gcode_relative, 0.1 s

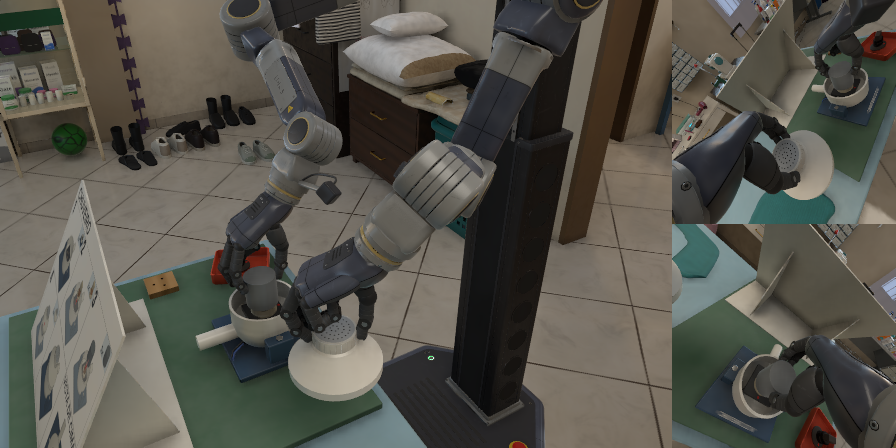R 501 79 139, 1 0 -100, 100 0 1, 45, tips 15 18 124, 24 77 125, 6 77 125, -10 43 56, -22 41 51. L 490 310 206, 0 0 -100, -82 57 0, 48, tips 15 -13 124, 24 -76 125, 6 -77 126, -10 -43 56, -22 -41 51. Base. Camera 717 771 666, -39 -76 -52, -88 47 -3

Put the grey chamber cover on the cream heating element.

T1 G91 G1 X-0.7 Y0.1 Z-4.8 A0.0 B0.0 C0.0 S29.7
T2 G91 G1 X0.0 Y0.0 Z0.0 A0.0 B0.0 C0.0 S33.3
